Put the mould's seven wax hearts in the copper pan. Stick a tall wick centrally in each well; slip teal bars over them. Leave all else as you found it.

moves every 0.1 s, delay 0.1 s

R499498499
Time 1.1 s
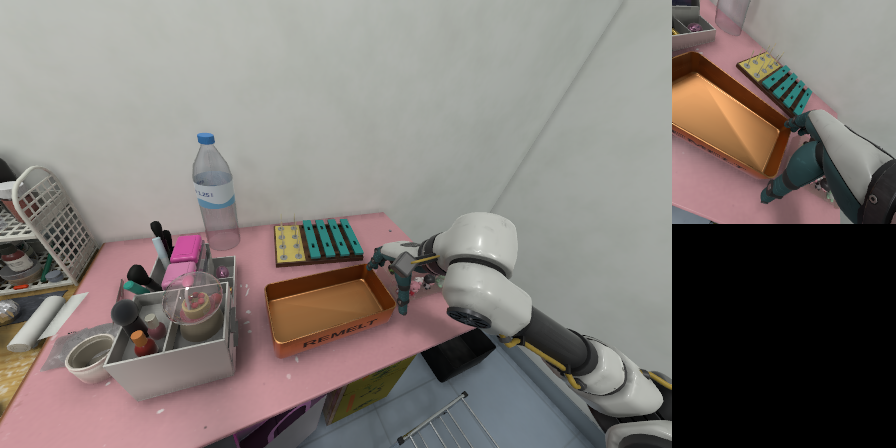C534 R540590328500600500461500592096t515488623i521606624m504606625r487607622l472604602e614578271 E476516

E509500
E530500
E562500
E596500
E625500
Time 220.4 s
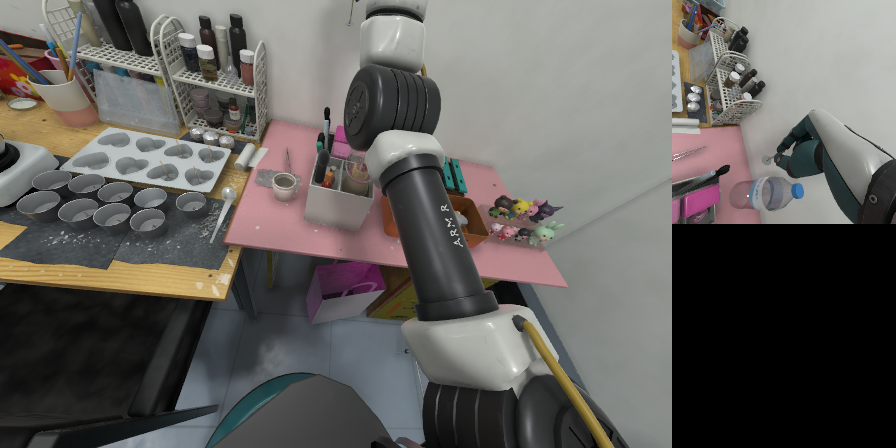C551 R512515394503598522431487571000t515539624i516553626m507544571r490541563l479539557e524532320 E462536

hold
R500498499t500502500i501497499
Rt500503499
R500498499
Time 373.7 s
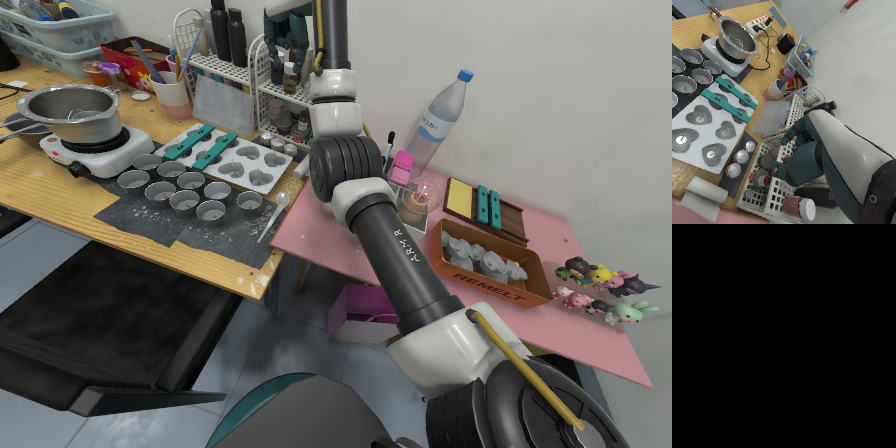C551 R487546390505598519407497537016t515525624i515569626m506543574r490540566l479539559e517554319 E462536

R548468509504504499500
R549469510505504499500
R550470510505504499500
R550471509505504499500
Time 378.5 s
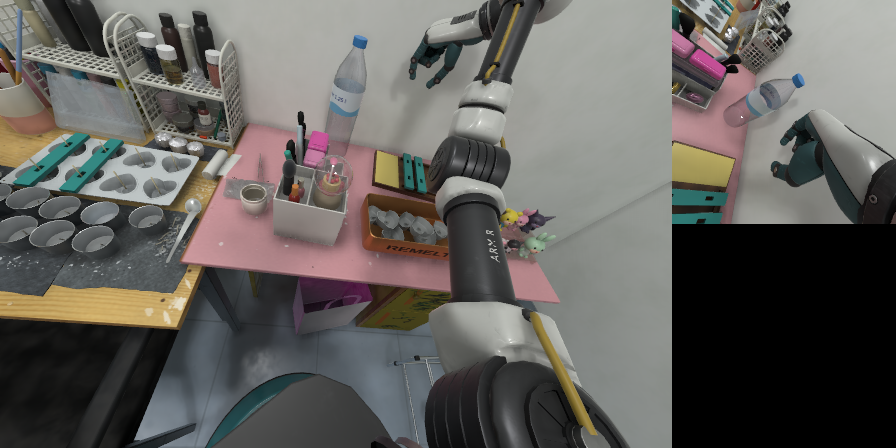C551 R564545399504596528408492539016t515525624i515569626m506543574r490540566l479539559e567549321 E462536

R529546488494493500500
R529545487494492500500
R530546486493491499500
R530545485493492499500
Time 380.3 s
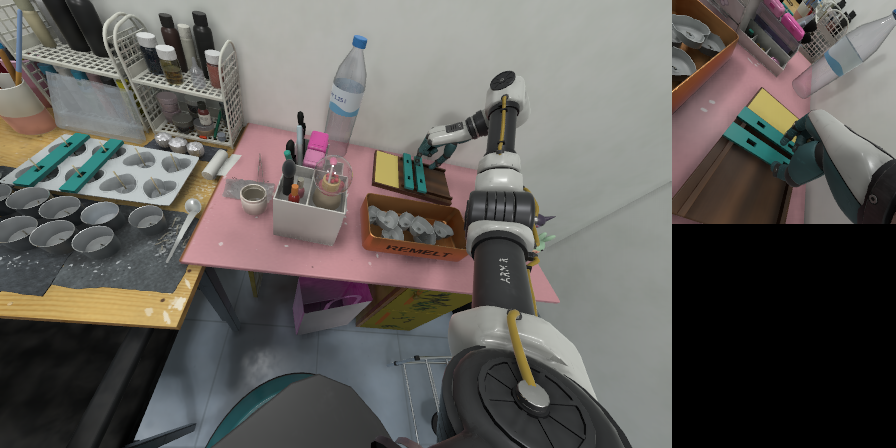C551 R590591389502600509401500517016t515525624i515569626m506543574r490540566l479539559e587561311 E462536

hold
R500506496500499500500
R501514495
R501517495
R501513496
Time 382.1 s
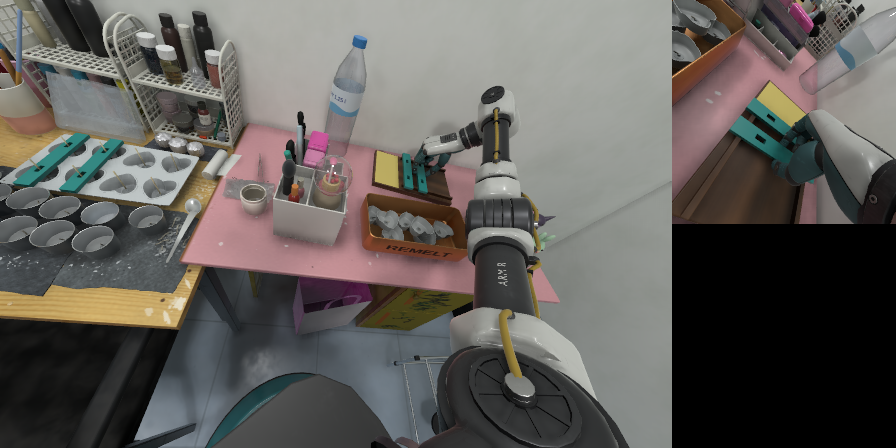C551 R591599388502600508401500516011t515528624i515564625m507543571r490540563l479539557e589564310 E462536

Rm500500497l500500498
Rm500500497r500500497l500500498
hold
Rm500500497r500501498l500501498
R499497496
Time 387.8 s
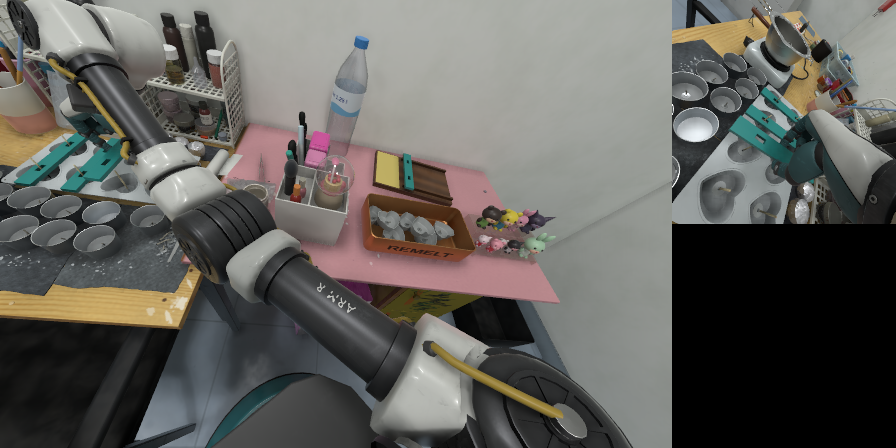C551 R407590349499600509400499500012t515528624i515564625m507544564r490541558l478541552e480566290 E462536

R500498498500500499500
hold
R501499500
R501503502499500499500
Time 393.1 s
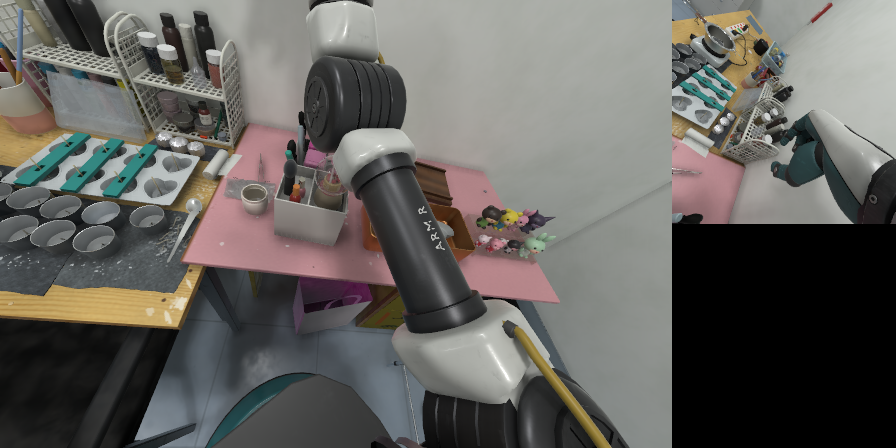C551 R475517385487595527403483515016t515525624i515569625m506543574r490540566l478539559e512531315 E462536

R557487514503505505500
R558490513503505505500
R558495511502504505500
R558499509501504505500
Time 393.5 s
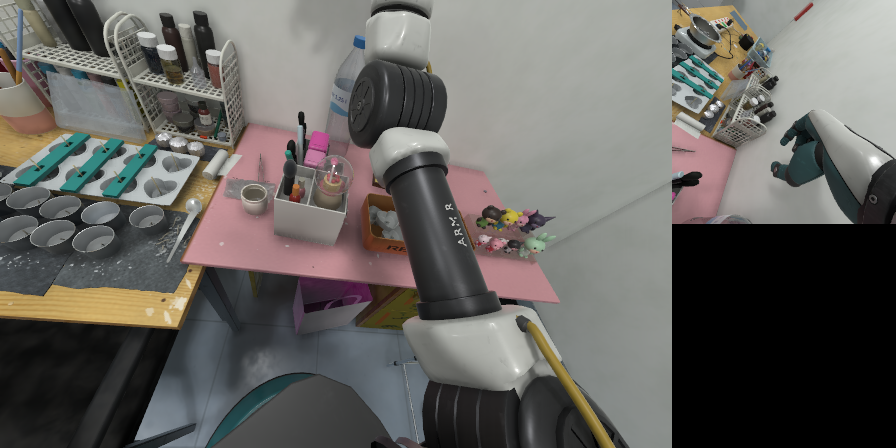C551 R498512391482593532405475520016t515525624i515569625m506543574r490540566l478539559e526530320 E462536

R559504507501504505500
R557509505501504504500
R557515504500503503500
R555519503499502503500
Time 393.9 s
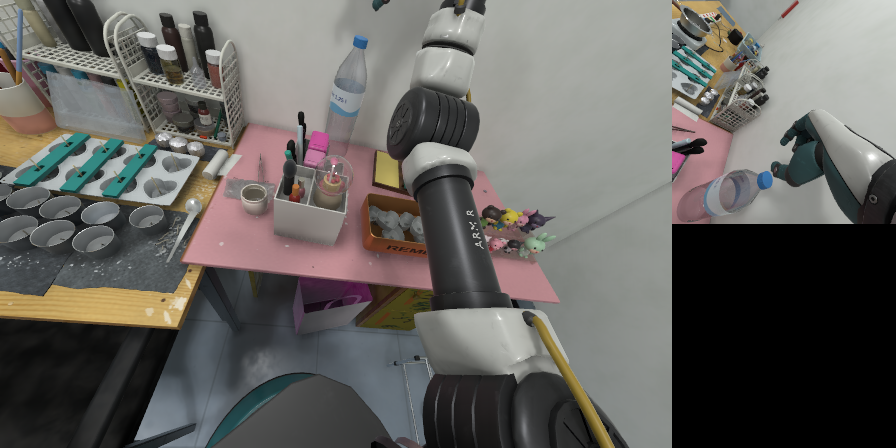C551 R521515394478591535408469525016t515525624i515569625m506543574r490540566l478539559e542536323 E462536

R554523502498501502500
R551528500498501500500
R548532498497500499500
R545536497496499497500
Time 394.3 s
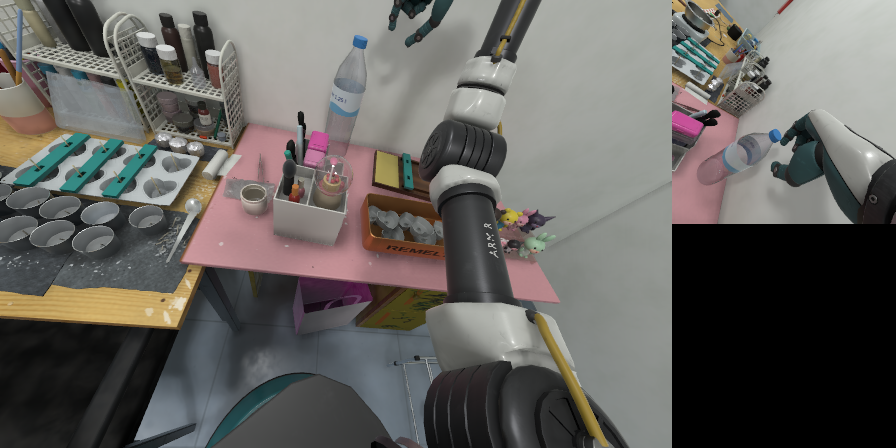C551 R543526396477592533409468527016t515525624i515569625m506543574r490540566l478539559e559543323 E462536

R542539497496498496500
R539543496495498495500
R536545494495497494500
R533547493494496493500
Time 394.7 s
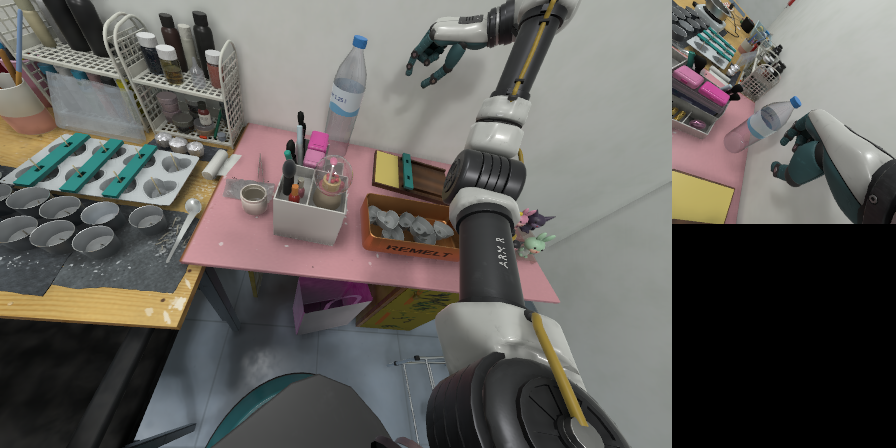C551 R560543395482595526407474527016t515525624i515569625m506543574r490540566l478539559e573550319 E462536

R530549493494496492500
R527550493494496492500
R524551493494495491500
R521552492494495491500
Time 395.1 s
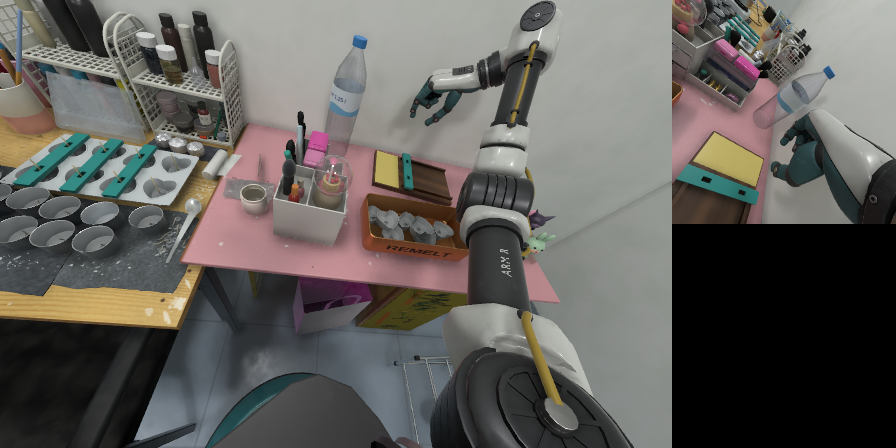C551 R572563392491598518404487523016t515525624i515569625m506543574r490540566l478539559e581556315 E462536

R517553492494495492500
R514550493495496493500
R508541495497497495500
R503530496
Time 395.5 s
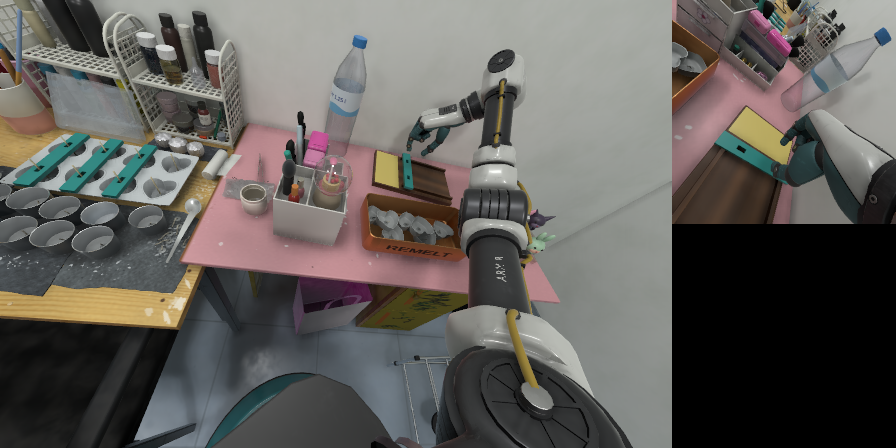C551 R579585390500600509401499517016t515525624i515569625m506543574r490540566l478539559e584562313 E462536

R501513496
hold
R499497497500500500500
hold
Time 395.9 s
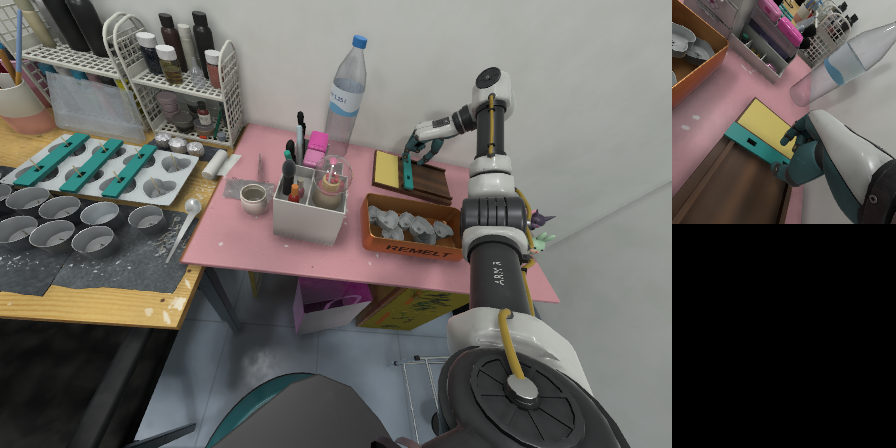C551 R580591390501600509401500516016t515525624i515569625m506543574r490540566l478539559e587565311 E462536

hold
hold
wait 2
R498498496
hold
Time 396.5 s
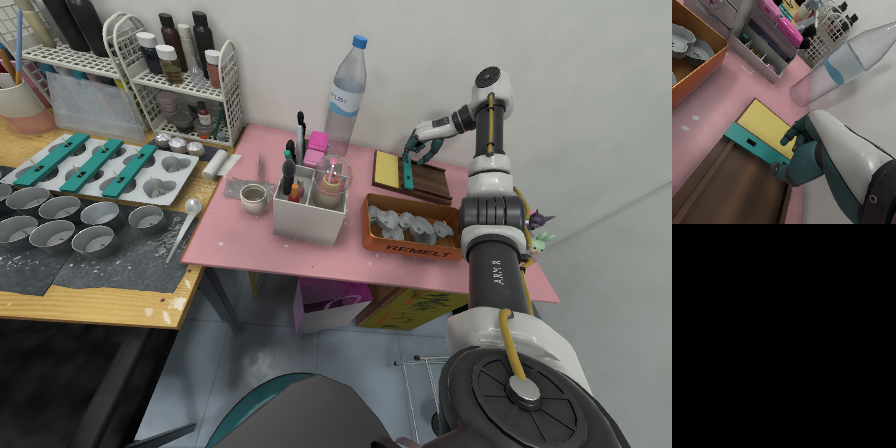C551 R580591390501600509401500516016t515525624i515569625m506543574r490540566l478539559e586565311 E462536

hold
hold
R500505498500501500500
R500511498
R501514498
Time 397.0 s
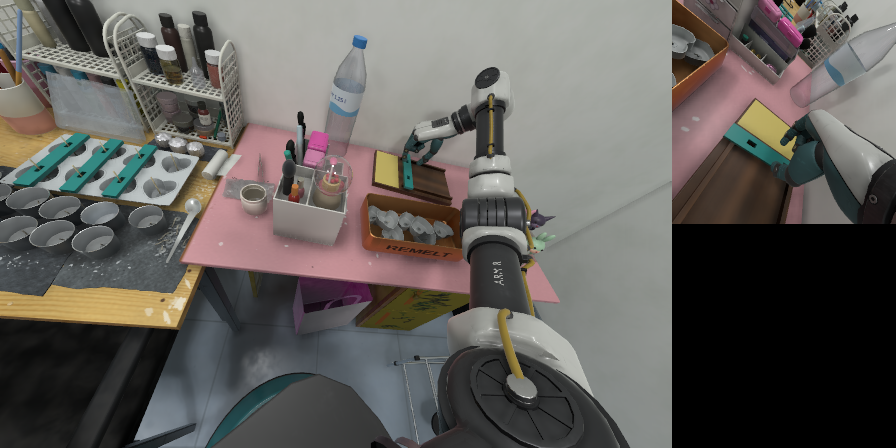C551 R580591390502600509401500516016t515525624i515569625m506543574r490540566l478539559e587565311 E462536

R500512497
R500510497
R500508497
R499504497
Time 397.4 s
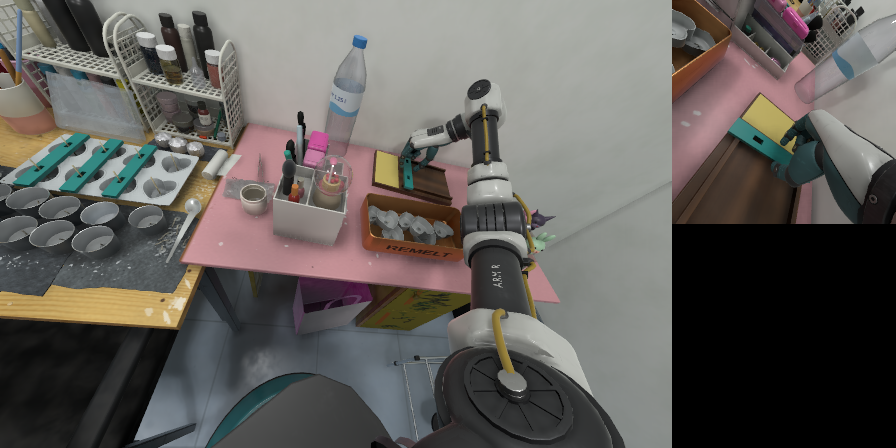C551 R580597390502600508401500517016t515525624i515569625m506543574r490540566l478539559e588567309 E462536

hold
hold
hold
Rt500505500i500495500
hold
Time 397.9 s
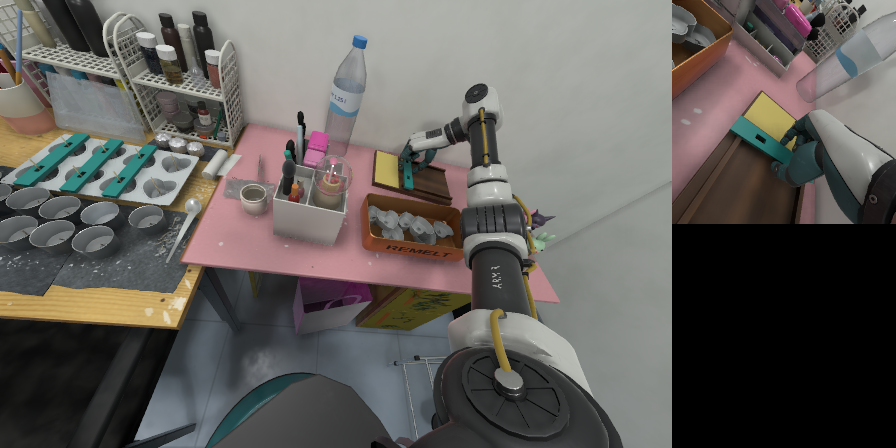C551 R580599390502600508401500517016t515525624i515569625m506543574r490540566l478539559e589567309 E462536

Rt500505500i500495500
Rt500502499i500498499
Rt501506498i501494498m500501498r500500498l501500499
Rt501507498i501493498m500500497r500500497l501500497
Rm500500497
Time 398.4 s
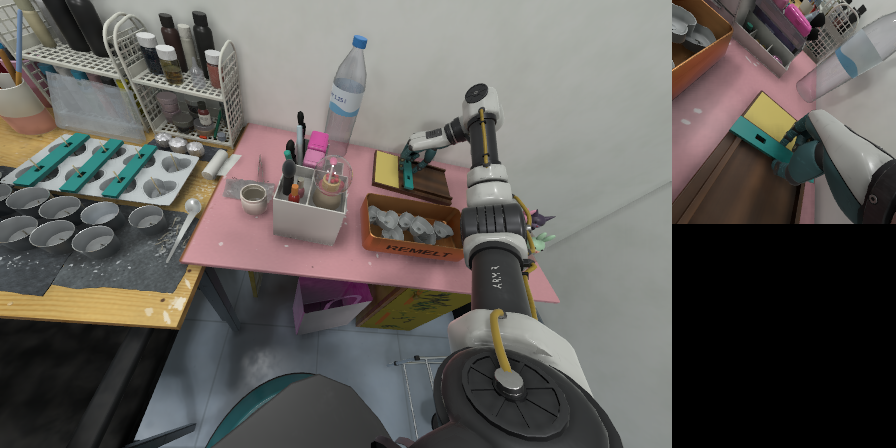C551 R580599390502600508401500517012t515528624i516566625m506543574r490540566l479539559e589567309 E462536

Rm500500497r500500497l501500497
Rm500500497r500500497
Rm500500497l500500498
Rm500500497r500500497l500500498
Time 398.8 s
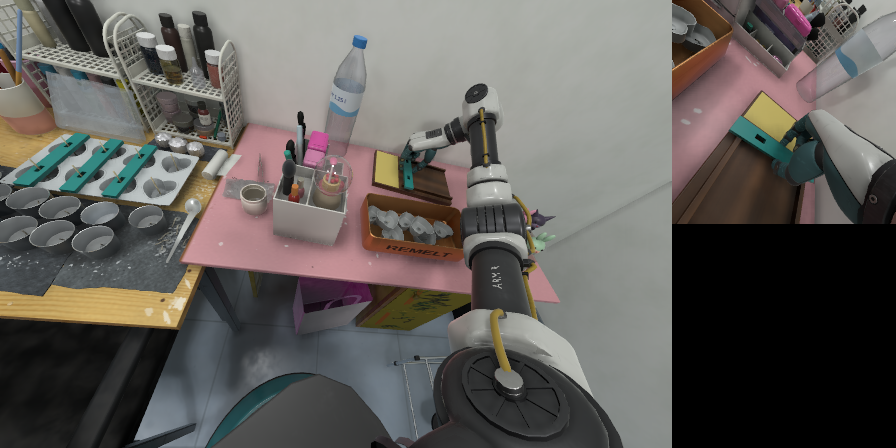C551 R580599390502600508401500517011t515528624i516565625m506544569r490540561l479539555e589567309 E462536

R500497498
R500492498m500500497r500501498l500501498
R499485497
R498476497501500501500
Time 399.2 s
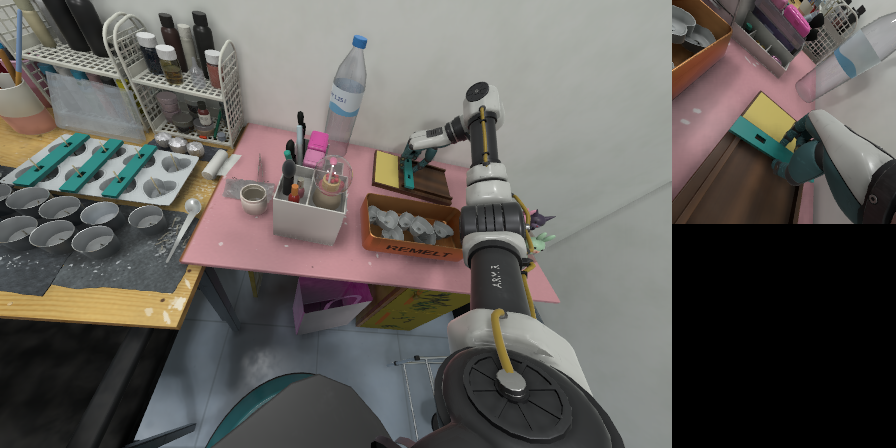C551 R580597390502600508401500517011t515528624i516565625m506544566r490540559l479540553e588567309 E462536

R497468498502500501500m500501499r500501499l500501499
R493457499504500502500
R488449500506500504500
R484445500508500505500
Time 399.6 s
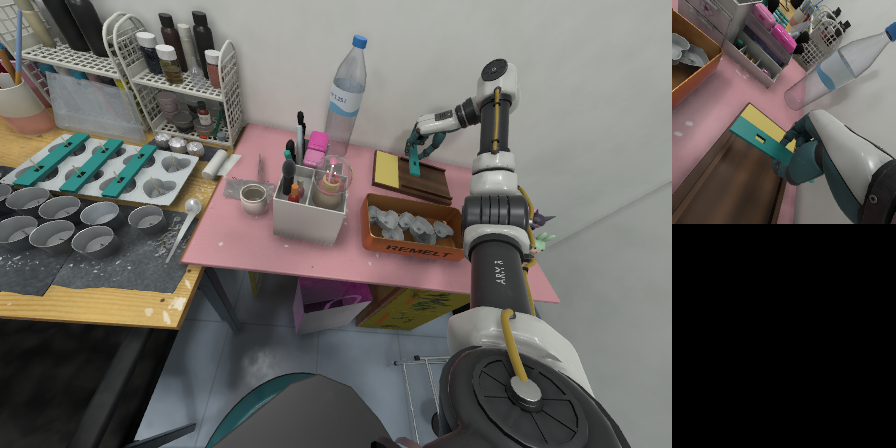C551 R578584391499599512401497516012t515528624i516565625m506544564r490541558l478541552e587564311 E462536

R481445501509500505500
R477446501509500505500
R475447501509500506500
R471448501509500506500
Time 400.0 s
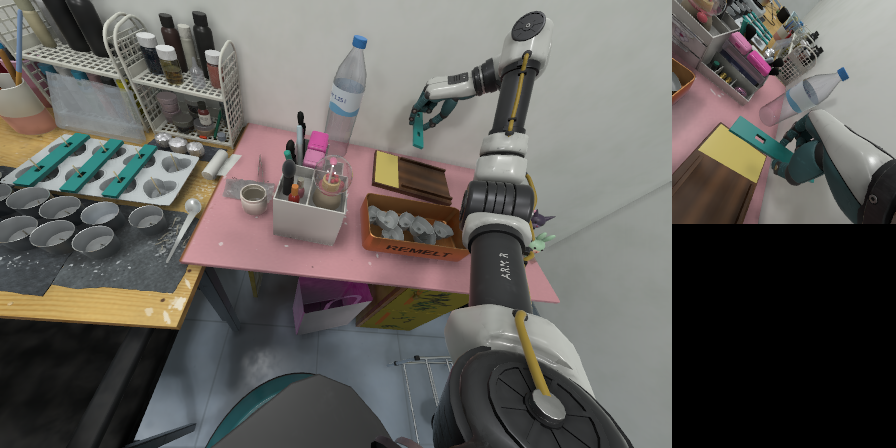C551 R570562392492597524402488515012t515528624i516565625m506544564r490541558l478541552e584559314 E462536

R470450501509500505500
R466453501508500504500
R464454500508500504500
R461457499507500504500
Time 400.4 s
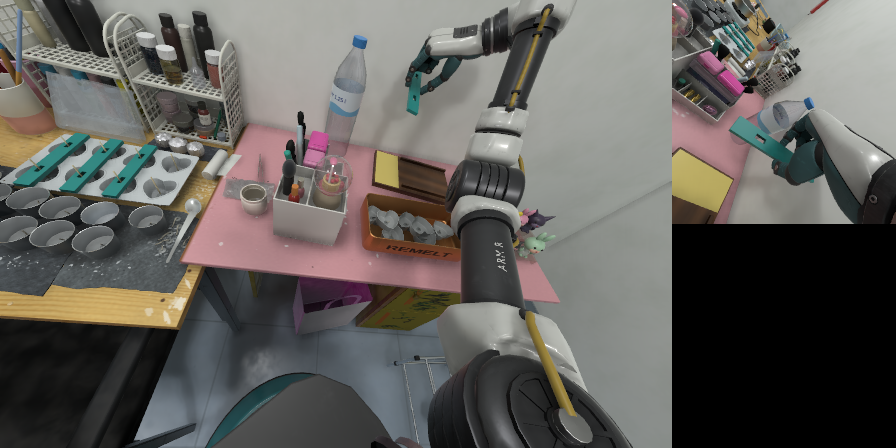C551 R557543394486593535403480514012t515528624i516565625m506544564r490541558l478541552e576554318 E462536

R458458499506500504500
R455461498505500503500
R452464497504500502500
R451469496503500501500
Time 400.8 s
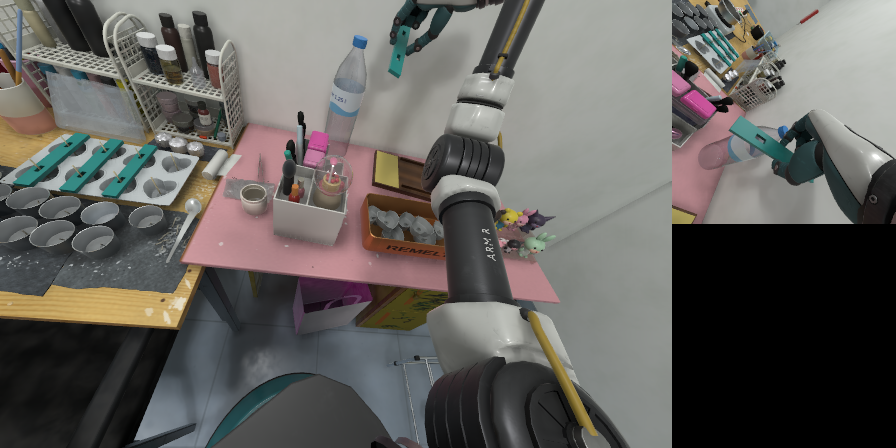C551 R540527395482589542404475512012t515528624i516565625m506544564r490541558l478541552e562548322 E462536

R449471495503500501500
R448474494
R446476493501500500500
R444481491
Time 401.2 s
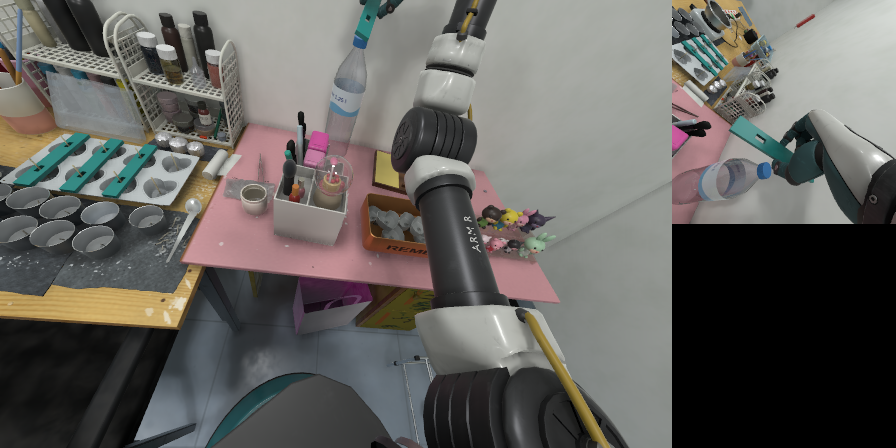C551 R519516393481588544404473511012t515528624i516565625m506544564r490541558l478541552e546541324 E462536

R445485490500500499500
R444488489499500498500
R444491487498499498500
R443495485497499498500
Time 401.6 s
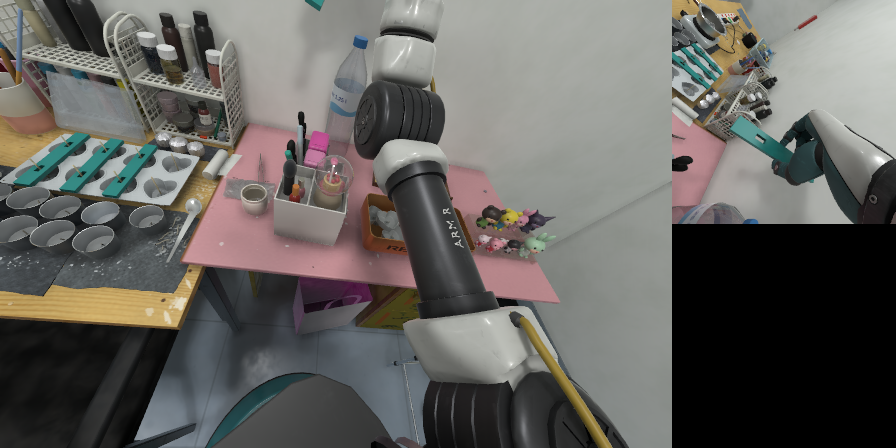C551 R497511390482588543404475511012t515528624i516565625m506544564r490541558l478541552e529536322 E462536

R444500484497499497500
R445504482497499497500
R447509480496499497500
R448515478495499497500
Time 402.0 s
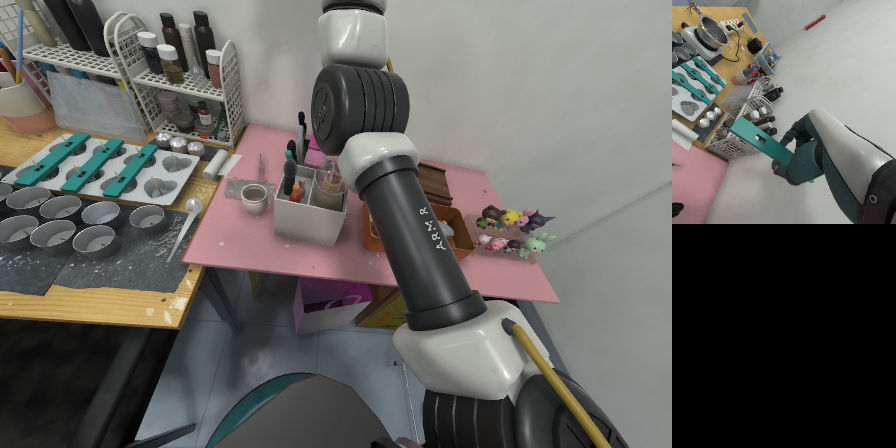C551 R475512384485591539403480511012t515528624i516565625m506544564r490541558l478541552e514532317 E462536

R451519477494499496500
R454523476494498496500
R456526474494498496500
R459531474494498497500
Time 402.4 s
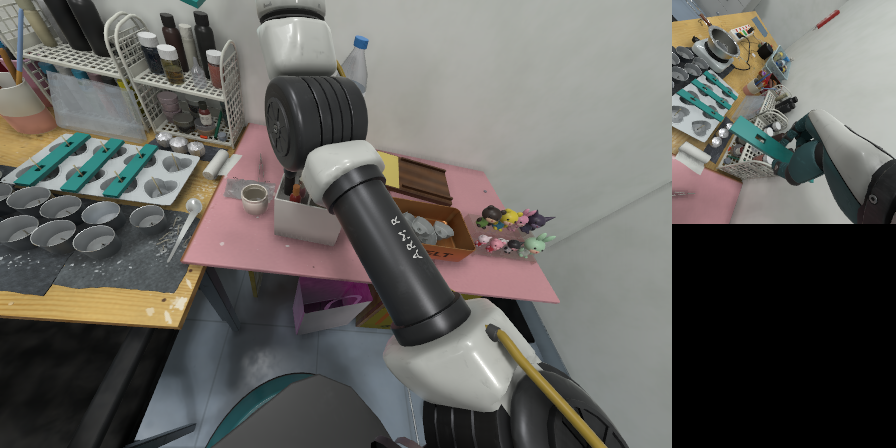C551 R455521375490595531402486510012t515528624i516565625m506544564r490541558l478541552e502535311 E462536

R463533474494498497500
R466538474494498496500
R469539475494498496500
R472542476494498497500
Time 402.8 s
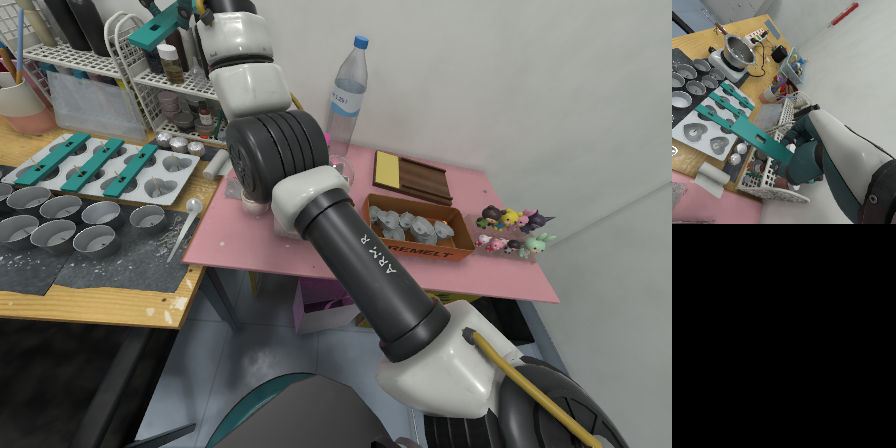C551 R441536365494597522401492509012t515528624i516565625m506544564r490541558l478541552e493545306 E462536

R474545477494499497500
R478547479495499497500
R480549480495498497500
R483551483496498498500
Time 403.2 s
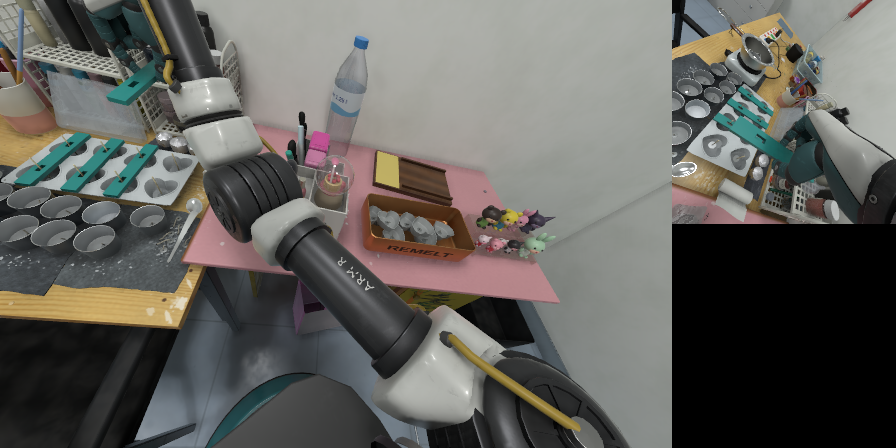C551 R431555356498599515400497507012t515528624i516565625m506544564r490541558l478541552e486557300 E462536

R486552486497499498500
R489554488497500498500
R492553490
R495546493499499500500
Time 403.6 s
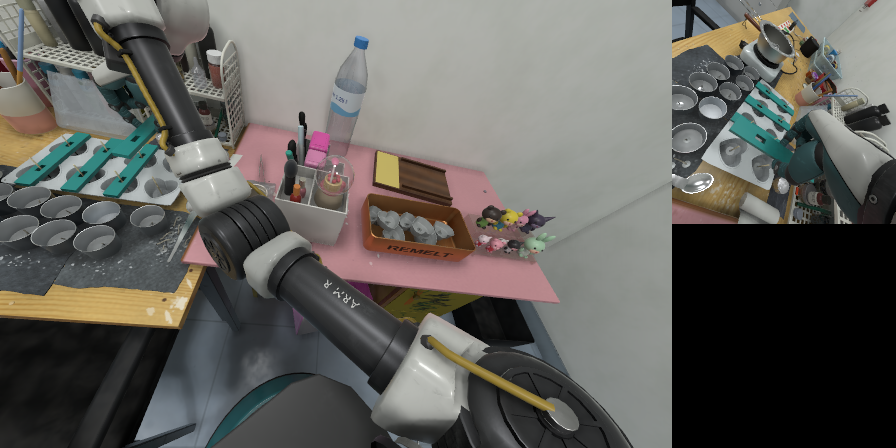C551 R425577351500600509400500506012t515528624i516565625m506544564r490541558l478541552e484571293 E462536

R497538496
R499521498
R500507498
hold
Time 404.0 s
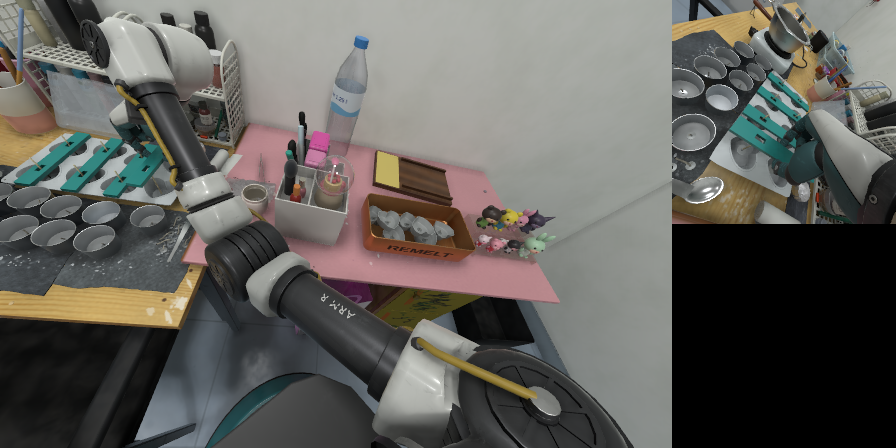C551 R424591350500600509400500505012t515528624i516565625m506544564r490541558l478541552e485581289 E462536

hold
R500498499
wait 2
R501498501
hold
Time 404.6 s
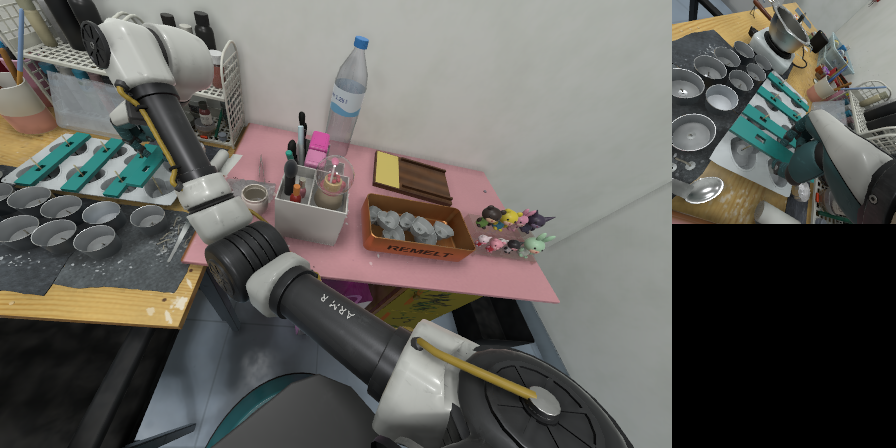C551 R424591350500600509400500505012t515528624i516565625m506544564r490541558l478541552e485581289 E462536

hold
hold
R500502498499500499500
R501506498498500500500
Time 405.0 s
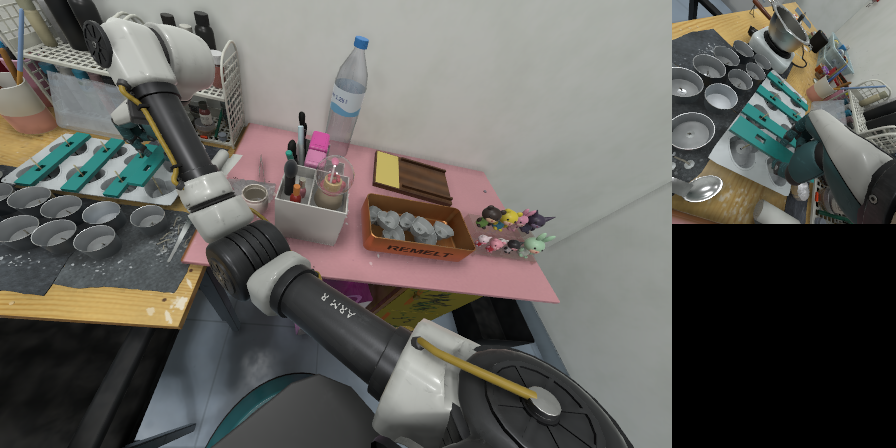C551 R425591350500600509400500505012t515528624i516565625m506544564r490541558l478541552e485581290 E462536

R501505498498500500500
hold
hold
R500499498
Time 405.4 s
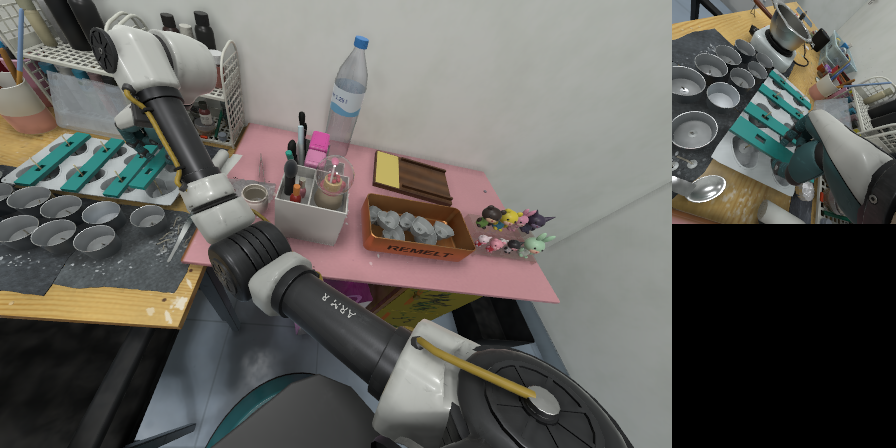C551 R425593350500600507400500505012t515528624i516565625m506544564r490541558l478541552e486582290 E462536

hold
R500501499
R500504499500500501500
R501511499
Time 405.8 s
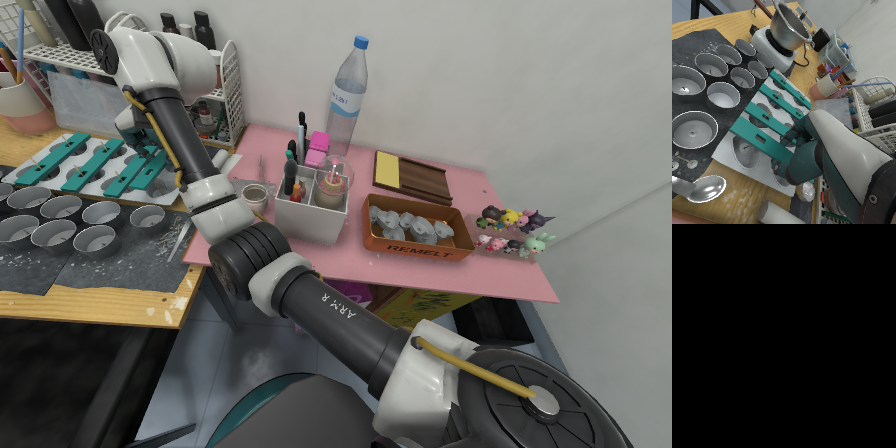C551 R425593350500600507400500505012t515528624i516565625m506544564r490541558l478541552e486582290 E462536

R501515498
R500515498
R499512498
R500507499
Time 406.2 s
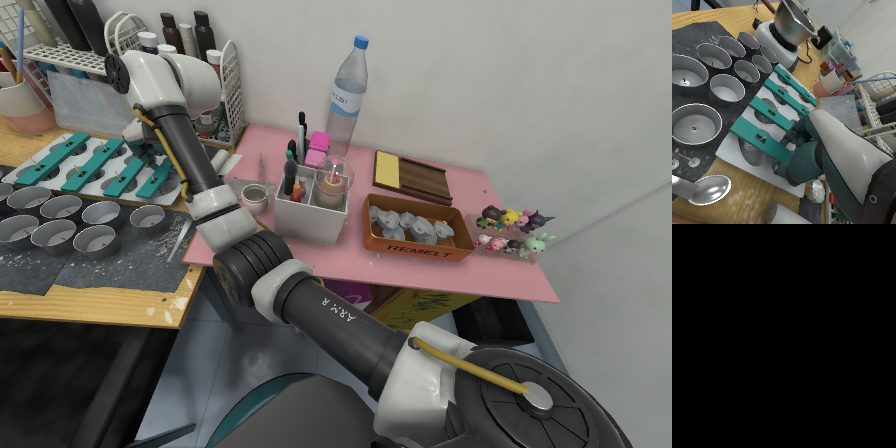C551 R425600350500600506400499505012t515528624i516565625m506544564r490541558l478541552e487586289 E462536

R500503499
hold
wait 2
Rt500503499i500497499
Rt501500500i500499500
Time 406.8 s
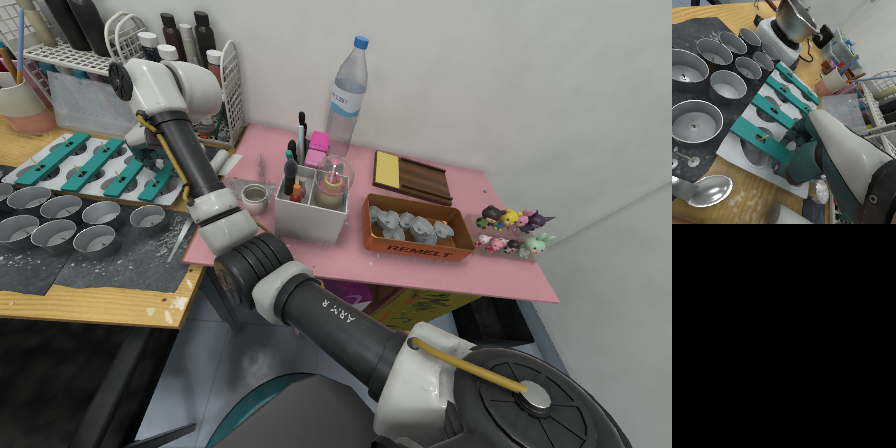C551 R425601350500600506400499505012t515528624i516565625m506544564r490541558l478541552e487587288 E462536

Rt500498500i500502500
Rt500498500
hold
Ri500501500m500500501r500500501l500500501
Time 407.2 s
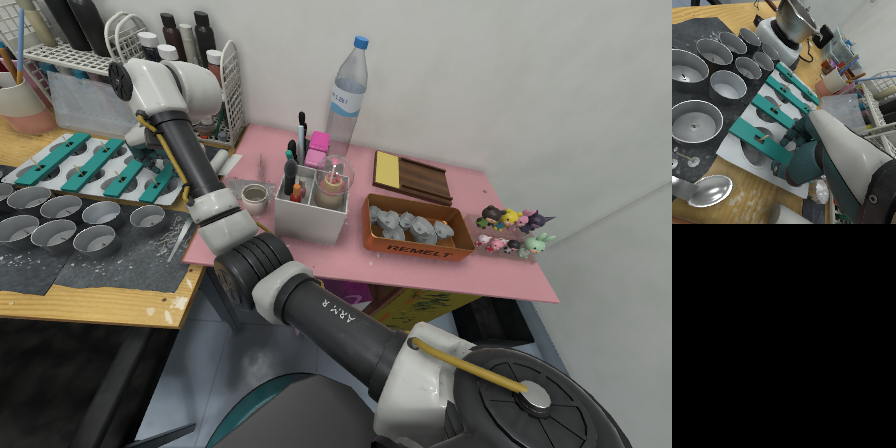C551 R425601350500600506400499505015t515526624i516567625m506544564r490541558l478541552e487587288 E462536

R500495499m500499505r500499504l500500503
R500491499t500499500m500499507r500499504l500500503
R501486498i500501500m500499506l501498505
R501483498m500500505r500500502
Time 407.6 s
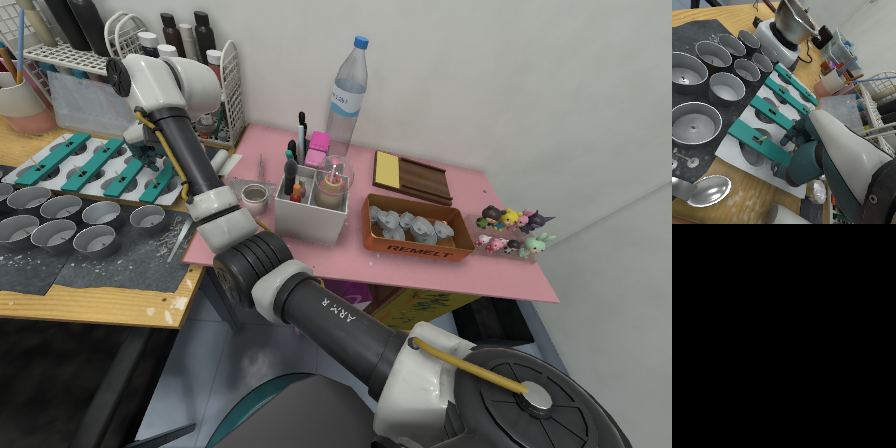C551 R425599350500600506400499505016t515525624i516568625m506543571r490540562l478541556e487586289 E462536

R501478497m500500502r500500502l500500502
R501471494501500500500m500500502r500500502l500500502
R503465491r500500502
R505459491m500501501r500500502
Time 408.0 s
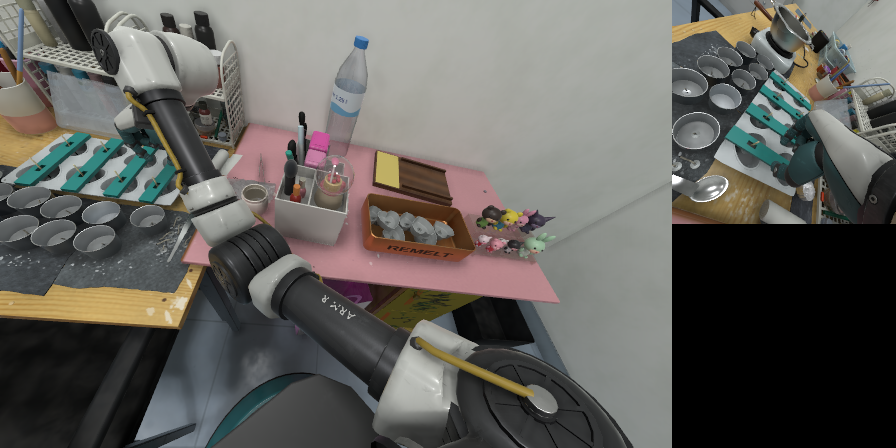C551 R425591349499600507400499505016t515525624i516569625m506543573r490540564l478540558e486583289 E462536

R506462492r500500502
R505470492
R503482493i499500500
R501492496
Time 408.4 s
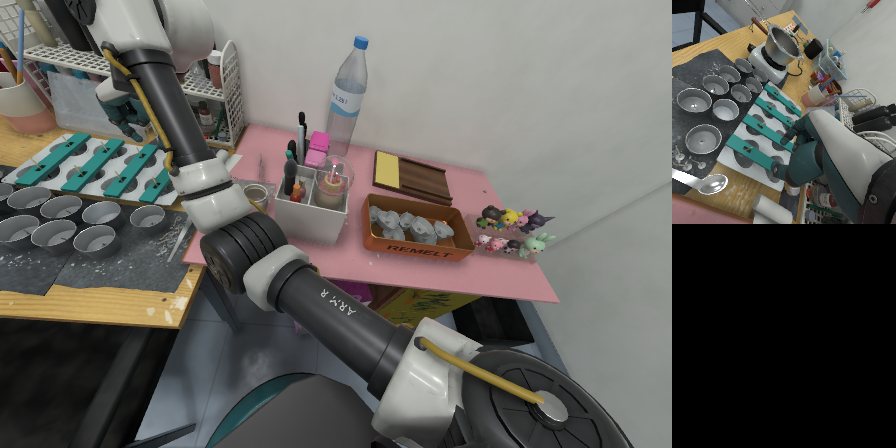C551 R427577346499600507400499505016t515525624i516569625m506544574r490540566l478540559e484577291 E462536

hold
R500498499
hold
R500497499
R499494500
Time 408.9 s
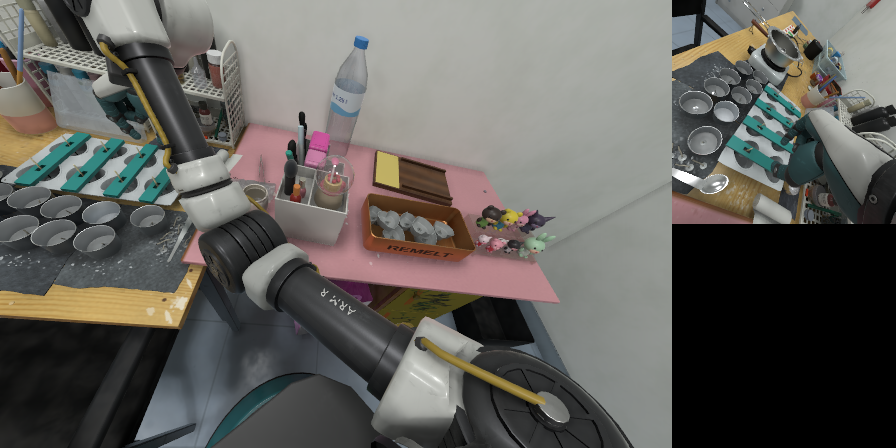C551 R428576345500600507400499505017t515525624i515569625m506544574r490540566l479540559e484577291 E462536

R496488501
R492481500
R489477498
R489479497
